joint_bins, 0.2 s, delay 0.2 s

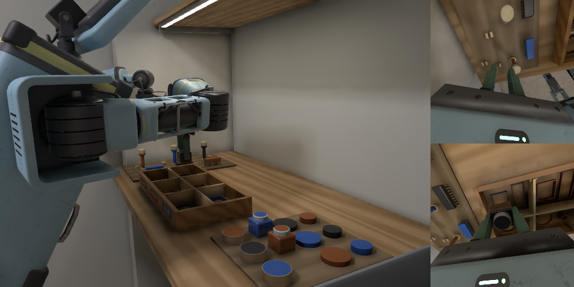R joints 120 -6 -84 71 87 -96 90, 501 104 104, 1 -1 -100, -22 -97 0, 41. L joints 139 63 -99 105 -80 95 2, 491 354 155, 0 0 -100, -64 -77 0, 24. Torso joints 351. Base. Camera -85 -843 358, 59 78 -19, 79 -61 -4

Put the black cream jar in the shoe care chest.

127 127 127 127 127 129 127 70 128 128 128 128 128 128 128 56 128 128 128 128
